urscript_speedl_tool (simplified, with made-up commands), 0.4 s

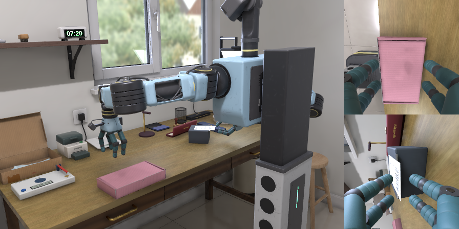R 250 504 1663, -93 30 20, 29 95 -7, 23, tips 19 -20 131, 19 19 131, -19 19 131, -19 -20 131. L -241 418 1120, 0 100 0, -68 0 73, 66, tips 19 41 131, 19 -41 131, -19 -42 131, -19 41 131. Base. Camera 584, -1 25 97, 100 3 0

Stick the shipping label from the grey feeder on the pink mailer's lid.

right: speedl(in_tool([0.000, -0.009, 0.040, 0.00, 0.00, 0.00]), a=5)
right: rq_move(200)
right: set_thumb([0.000, 0.000, 0.000])
right: set_index([0.000, 0.000, 0.000])
right: set_middle([0.000, 0.000, 0.000])
right: set_ring([0.000, 0.000, 0.000])
left: speedl(in_tool([0.000, 0.000, 0.000, 0.00, 0.00, 0.00]), a=5)
left: rq_move(104)
left: set_thumb([0.000, 0.000, 0.000])
left: set_index([0.000, 0.000, 0.000])
left: set_middle([0.000, 0.000, 0.000])
left: set_ring([0.000, 0.000, 0.000])
set_base([0.000, 0.000, 0.000])
